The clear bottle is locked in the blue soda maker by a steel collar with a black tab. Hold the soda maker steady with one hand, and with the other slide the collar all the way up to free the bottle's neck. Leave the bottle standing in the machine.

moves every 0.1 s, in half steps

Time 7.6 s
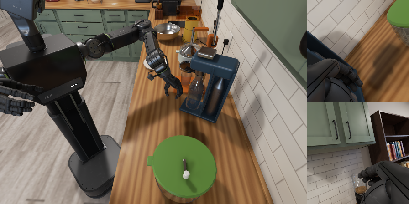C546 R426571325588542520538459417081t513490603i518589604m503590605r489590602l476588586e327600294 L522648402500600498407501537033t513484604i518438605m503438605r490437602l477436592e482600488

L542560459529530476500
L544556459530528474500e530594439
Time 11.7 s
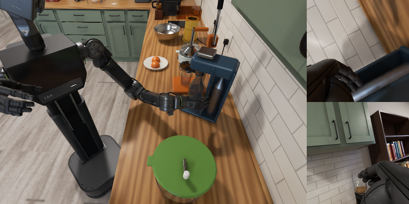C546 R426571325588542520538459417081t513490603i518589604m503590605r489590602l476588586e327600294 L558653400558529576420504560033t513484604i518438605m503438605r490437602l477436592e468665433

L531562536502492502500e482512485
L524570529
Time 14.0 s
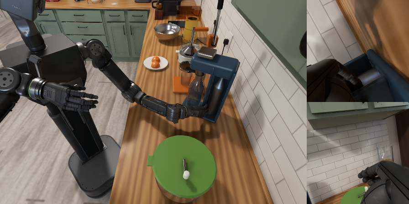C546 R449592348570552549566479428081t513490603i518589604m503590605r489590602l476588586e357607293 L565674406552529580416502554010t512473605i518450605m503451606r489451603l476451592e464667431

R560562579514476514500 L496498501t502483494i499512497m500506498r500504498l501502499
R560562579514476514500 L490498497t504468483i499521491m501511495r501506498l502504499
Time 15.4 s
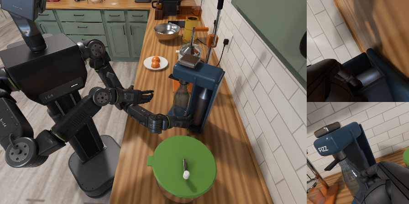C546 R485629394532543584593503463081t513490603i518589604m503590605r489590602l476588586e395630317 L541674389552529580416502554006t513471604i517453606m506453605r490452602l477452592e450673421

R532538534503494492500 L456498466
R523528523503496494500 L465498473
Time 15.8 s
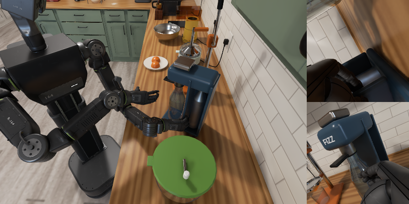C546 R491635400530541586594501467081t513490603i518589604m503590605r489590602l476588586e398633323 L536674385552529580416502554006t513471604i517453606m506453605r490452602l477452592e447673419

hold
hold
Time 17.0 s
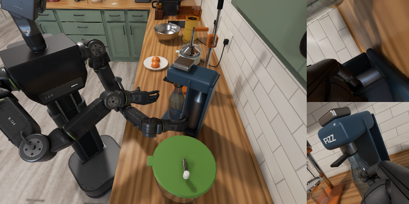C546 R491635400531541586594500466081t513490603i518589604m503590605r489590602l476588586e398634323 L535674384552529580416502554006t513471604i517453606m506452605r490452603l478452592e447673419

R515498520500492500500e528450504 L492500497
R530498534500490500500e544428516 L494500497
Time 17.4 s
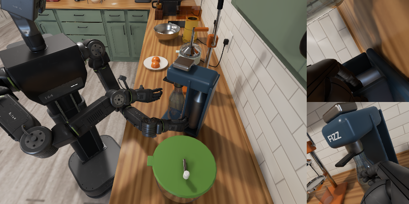C546 R495635405526541588596500471081t513490603i518589604m503590605r489590602l476588586e404624325 L535674384552529580416502554006t513471604i517453606m506453605r490452603l477452592e447673419

R532498545 L496502501
R525494538
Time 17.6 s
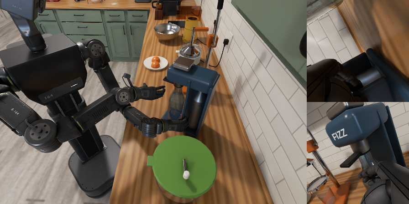C546 R499635409525541588596500473081t513490603i518589604m503590605r489590602l476588586e407621328 L535674384552529580416502554006t513471604i517453606m506453605r490452603l477452592e447673419

R518490529
R510482517
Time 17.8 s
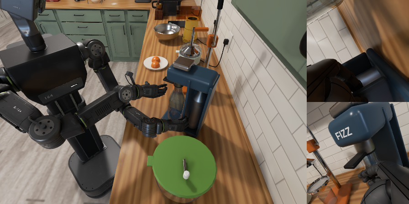C546 R501635411525541588596500473081t513490603i518589604m503590605r489590602l476588586e409621331 L535674384552529580416502554006t513471604i517453606m506453605r490452603l477452592e447673419

R503476508
R497472504
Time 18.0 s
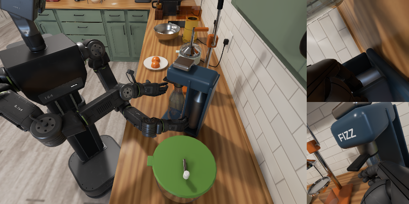C546 R501633412525541588596500472081t513490603i518589604m503590605r489590602l476588586e410619332 L535674384552529580416502554006t513471604i517453606m506453605r490452603l477452592e447673419

R496472501
R496472499
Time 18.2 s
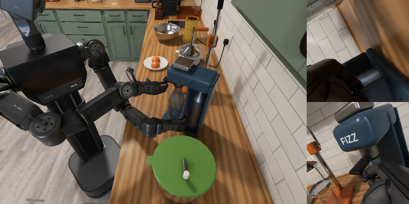C546 R501631412525541588596500472081t513490603i516589604m503590605r489590602l476588586e410618332 L535674384552529580416502554006t513471604i517453606m506453605r490452602l477452592e447673419

R496472499
R496474501
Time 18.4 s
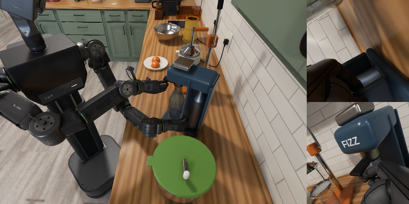C546 R502629412525541588596501472081t513490603i515588604m503590605r489590602l476588586e411617332 L535674384552529580416502554006t513471604i517453606m506453605r490452602l477452592e447674419

R496478501
R496484501i504502500
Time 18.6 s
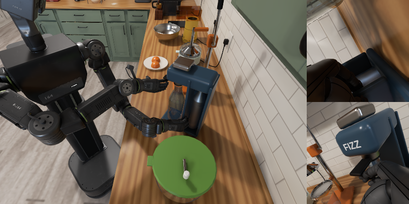C546 R501628412525541588596501472081t513490603i514588604m503590605r489590602l476588586e411616332 L535674384552529580416502554006t513471604i517453606m506453605r490452602l477452592e447674419

R496486501 L496502501t508460473m498514492
hold
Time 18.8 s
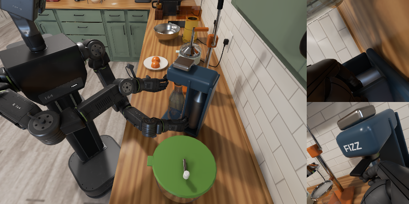C546 R502627412525541588596501472081t513490603i514588604m503590605r489590602l476588586e411615332 L535674384552529580416502554006t513471604i517453606m507453605r490452602l477452592e447674419

hold
Ri506503500 Li498523487m496516491
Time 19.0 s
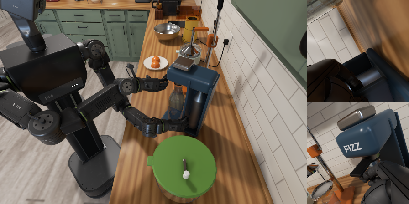C546 R502627412525541588596502472081t513490603i513588604m503590605r489590602l476588586e411615332 L536674384552529580416502554006t513472604i518454606m508453605r490452602l478452592e447674419

R496492501499498496500i507503499
Ri508503499 Lm497514492r501507497l501502499
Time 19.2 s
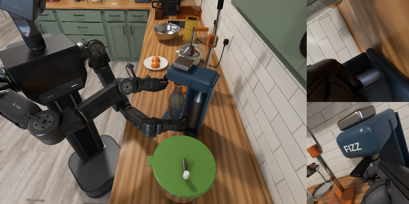C546 R501627413525540588596502472081t513490603i513587604m503590605r489590602l476588586e411615332 L535675385552529580416502554006t513472604i518454606m505453605r490453602l478452592e447674419

Ri509504499 Lm499512494
R496494497i509505499
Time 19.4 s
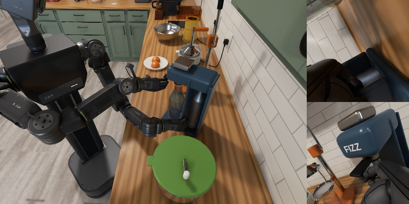C546 R501627413524540588596502473081t513490603i514587604m503590605r489590602l476588586e411615332 L535674385552529580416502554006t513472604i518454605m506453605r490453602l478452591e447674419

R497498496i510505499 Li498522488m498513493
R493506495 L498498500500500500500
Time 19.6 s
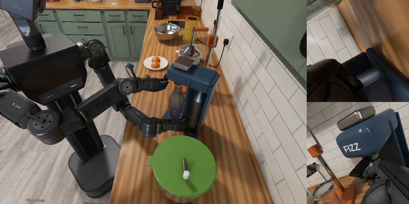C546 R501627413524540588596502473081t513490603i515589604m503590605r489590602l476588586e411615332 L535675385552529580416502554006t513472604i518454605m505453605r490453602l478452591e447674419

R489514489i510504499 L500498502
R484522482i510503499 L505498505
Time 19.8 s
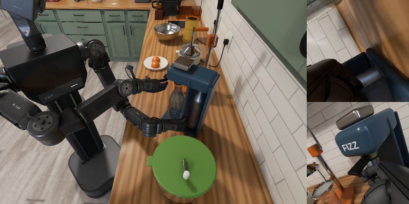C546 R501628412525540588596501473081t513490603i521591604m503590605r489590602l476588586e410616331 L535674385552529580416501554006t513472604i517454605m505453605r490453602l478452591e447674419

R476522471 L511498510500502498500
R467518459i505500499 L518498516i498522488m499512494l500501500
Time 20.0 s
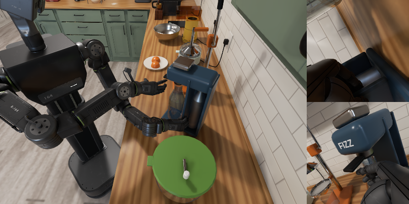C546 R498630409525540588596500473081t513490603i526592603m503590605r489590602l476588586e409618329 L536674385552529580416501554006t513472604i518455605m505454605r490453602l478453591e447673419

R460508450i494498501 L525498523498504498500
R455500442 L535498529498504500500
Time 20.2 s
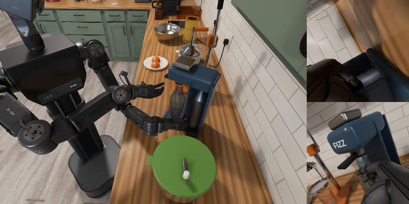C546 R495630404525540588596500472081t513490603i523591604m503590605r489590602l476588586e406619325 L538674386553529579417502555006t514472604i518454605m506454605r490453602l478452591e448673420

R452494439i493498501 L538498535498506500500
R450490437 L541500538500506500500
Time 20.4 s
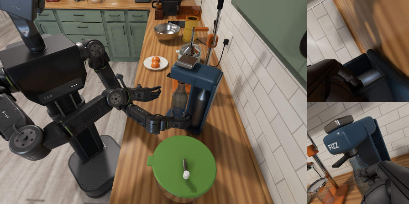C546 R491630399525540588596500472081t513490603i519589604m503590605r489590602l476588586e402619320 L541674388554530579418501557006t514472604i518454605m506454605r490453602l478452591e449673422

R450490437 L541500540500506498500
R452490439i499500500 L543500540500506498500
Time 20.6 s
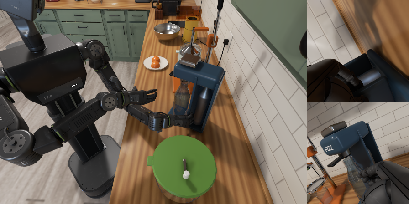C546 R487629393525540588596499472081t513490603i518589604m503590605r489590602l476588586e397618315 L544674391556529578418501558006t514472604i518454605m506454605r490453602l478452592e451673424

R455490444 L543500540498506498500
R458492448 L545500542498506500500
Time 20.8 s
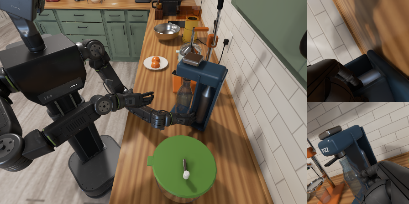C546 R483628388525540588596499472081t513490603i518589604m503590605r489590602l476588586e392617310 L548674394557529577419501559006t514472604i518454606m506453605r490453602l478452592e452673426

R465494457 L545500542498506500500
R474494468 L547500543500508498500
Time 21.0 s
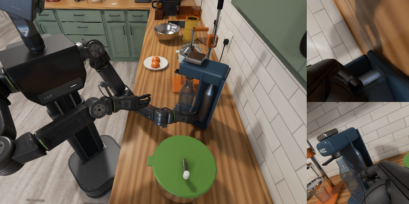C546 R480628384525540588596500472081t513490603i518589604m503590605r489590602l476588586e388615307 L551674397558530576420501561006t514472604i518454606m506453605r490453602l478452592e454673428

R482496482 L547500541500508498500
R491498493e489484490 L547500541
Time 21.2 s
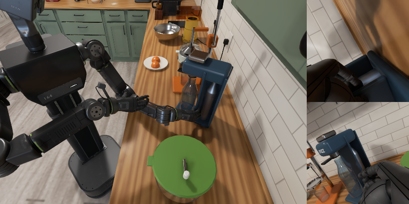C546 R479627382525540588596500473081t513490603i518589604m503590605r489590602l476588586e386614305 L555674399560529575422501562006t514471604i518454606m506453605r490453602l478452592e456672430

Re497486496 L543500540498506500500m498513492l501503499
L541500540498506500500
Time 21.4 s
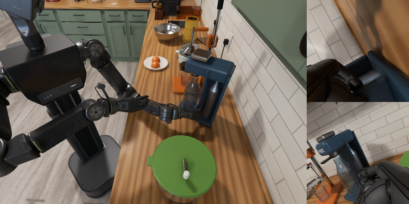C546 R479627382525540588596500473081t513490603i518589604m503590605r489590602l476588586e386613305 L558674402561529574423501563006t514471604i519454606m508453605r490453602l478452592e457671432

L538500535498506498500
L534500531498506498500i497522488m496516490l500502499
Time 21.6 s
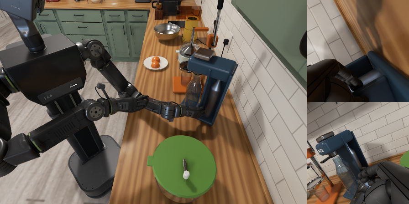C546 R479627382525540588596500473081t513490603i518589604m503590605r489590602l476588586e386613305 L561674404562529573424501565006t514471604i519454606m508453605r490453602l478452591e459671434

L529500526
L521500521m497514492
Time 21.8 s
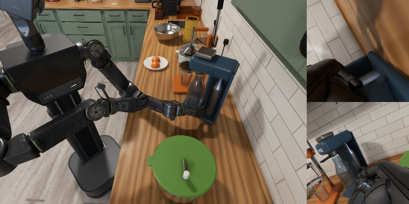C546 R479627382525540588596500473081t513490603i518589604m503590605r489590602l476588586e386613305 L563674406563529572424501565006t514471604i518453606m505453605r490453602l478452591e460670435

L514500516m499512493
L509500511500502498500
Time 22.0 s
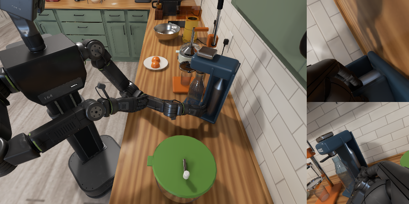C546 R479627382525541588596500473081t513490603i518589604m503590605r489590602l476588586e386613305 L564674406563529572425501566006t514471604i518453606m505453605r490453602l478452591e461670436

hold
Lm500510495
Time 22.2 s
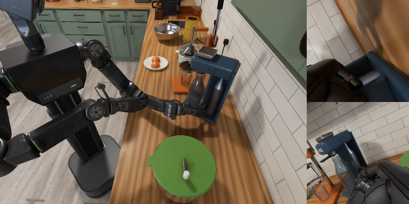C546 R479627382525540588596500473081t513490603i518589604m503590605r489590602l476588586e386613305 L564674406563529572425501566006t514471604i518453606m503453605r490453602l478452591e461670436

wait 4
R501500504
R505502507
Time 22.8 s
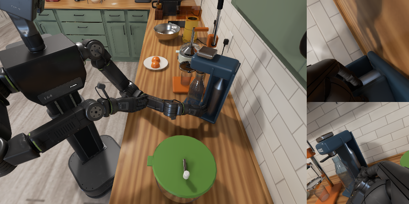C546 R479627382525540588596500473081t513490603i518589604m503590605r489590602l476588586e386613305 L564674406563529572425501566006t514471604i518453606m502453605r490453602l478452591e461670436

hold
R503502506
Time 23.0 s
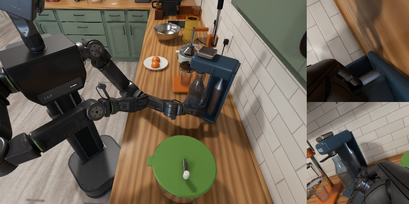C546 R479628383525540588596500473081t513490603i518589604m503590605r489590602l476588586e386613305 L564674406563529572425501566006t514471604i518453606m502453605r490453602l478452591e461670436

hold
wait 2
R494496499 L505498509t502477490i499512495m501505498r500503499l500501500
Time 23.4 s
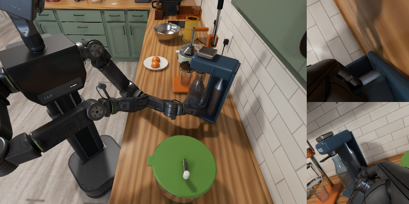C546 R479628383525540588596500473081t513490603i518589604m503590605r489590602l476588586e386613305 L564674406563529572425501566006t514471604i519453606m502453605r490453602l478452591e461670436

R491492495 L505496509t501500500i500501500m500501500r500501500l501500500
R483486488 L505494509t500501500i500499500m500499500r500499500l500499500
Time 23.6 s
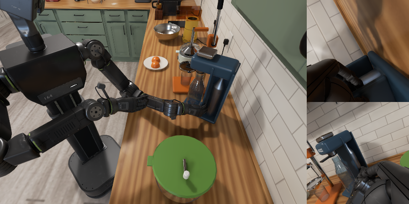C546 R478627382525541588596500473081t513490603i518589604m503590605r489590602l476588586e386613305 L564674407564529572425501566009t515473604i519452606m502452606r490452603l478451591e461670436

R476480483 L503492506t500501500i499498500m500498500r500498500l500498500
R467474477 L499486504498502500500t499500499m500497499r500497500l499497500
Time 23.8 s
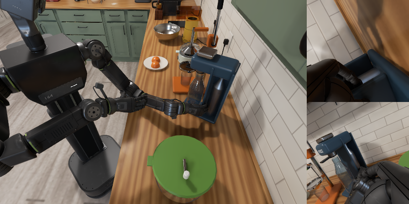C546 R477625380525541588596500473081t513490603i518589604m503590605r489590602l476588586e384611303 L565674408564529572425502566011t515475604i519451606m503451606r490451602l478450591e461670437

R462472471 L494474499t499501500i500497500m500497500r500497500l499497500
R460470466 L489446492498504498500t499506500i500491500m500492500r500492500l499493500
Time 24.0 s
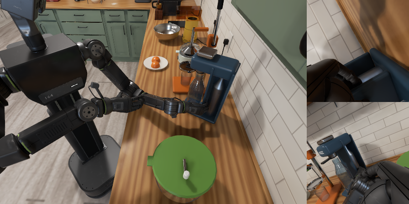C546 R474623378525541588596500473081t513490603i518589604m503590605r489590602l476588586e381609301 L565672408564530571425502567014t514475604i519449606m502449605r490449602l477448591e461670437

R460472466 L481420487498506498500t498512500i500487499m500488500r500488500l499488500
R463472471 L466398479499510496500t499515500i499484499m501484500r500485500l499485501
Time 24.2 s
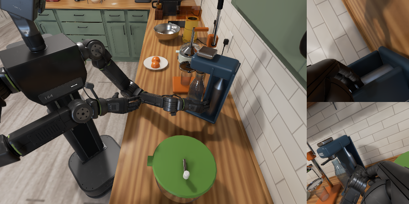C546 R471621375525541588596500472081t513490603i518589604m503590605r489590602l476588586e377607299 L563665406566529569427503568030t513483604i519441605m503441605r490441603l477439592e462669437

R467476475 L452392469498512498500t499510500i499488500l500489500
R470478480 L433402459499512496500r500493500l500493500
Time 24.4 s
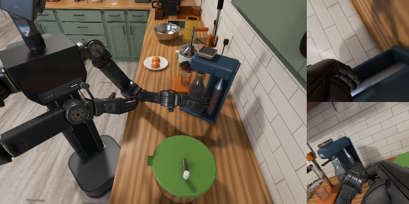C546 R468619373525541588596500473081t513490603i518589604m503590605r489590602l476588586e374604298 L559655403569529567430504571045t513490604i518432605m503433605r490434603l477432592e462669437

R476482483 L422420451498510498500
R481486487 L422444451m500499500e477510463
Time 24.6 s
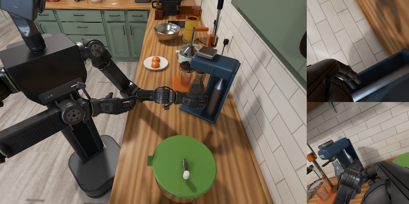C546 R467617371525541588596500473081t513490603i518589604m503590605r489590602l476588586e371603297 L553649399571529564432505573047t513490604i518431606m503432605r490432603l477430592e461670436

R485490492 L435464459e468512451
L457482472e471510460
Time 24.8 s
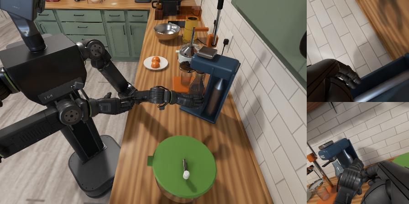C546 R465616370525541588596500473081t513490603i518589604m503590605r489590602l476588586e370602296 L548646395571529564432505573047t512491604i518431606m503431605r490431603l477430592e459671432

L478492487
hold
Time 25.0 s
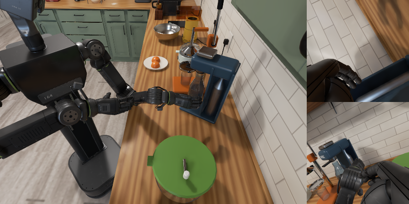C546 R465616370525540588596500473081t513490603i518589604m503590605r489590602l476588586e369601296 L546646394571529564432505573047t512491604i518431606m503431605r490431603l477430592e457671430

hold
hold
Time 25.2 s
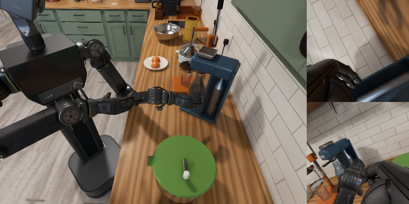C546 R465616370525541588596500473081t513490603i518589604m503590605r489590602l476588586e369601296 L546646394571529564432505573047t512491604i518431606m503431605r490431603l477430592e456671429

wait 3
R494500499
hold
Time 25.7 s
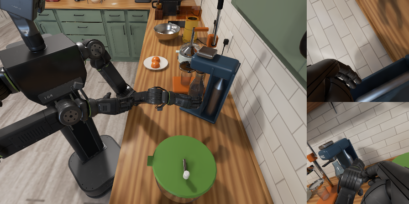C546 R465616370525541588596500473081t513490603i518589604m503590605r489590602l476588586e369601296 L546646394571529564432505573047t512491604i518431606m503431605r490431603l477430592e456671429

L496498499
R496498501
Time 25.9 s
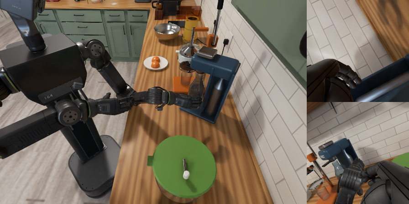C546 R465616370525541588596500473081t513490603i518589604m503590605r489590602l476588586e369601296 L546646394571529564432505573047t512491604i518431606m503431605r490431603l477430592e456671429

hold
hold
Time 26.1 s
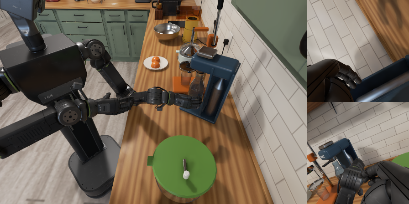C546 R465616370525541588596500473081t513490603i518589604m503590605r489590602l476588586e369601296 L546646394571529564432505573047t512491604i518431606m503431605r490431603l477430592e456671429

hold
hold
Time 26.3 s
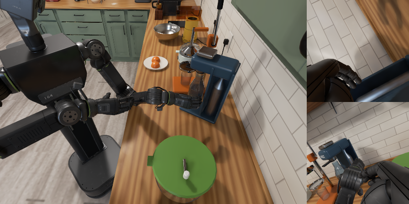C546 R465616370525541588596500473081t513490603i518589604m503590605r489590602l476588586e369601296 L546646394571529564432505573047t512491604i518431606m503431605r490431603l477430592e456671429

hold
hold
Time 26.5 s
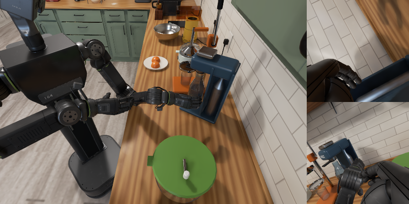C546 R465616370525541588596500473081t513490603i518589604m503590605r489590602l476588586e369601296 L546646394571529564432505573047t512491604i518431606m503431605r490431603l477430592e456671429

hold
hold
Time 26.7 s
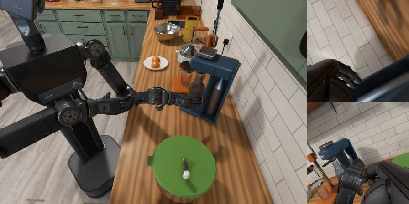C546 R465616370525541588596500473081t513490603i518589604m503590605r489590602l476588586e369601296 L546646394571529564432505573047t512491604i518431606m503431605r490431603l477430592e456671429

done
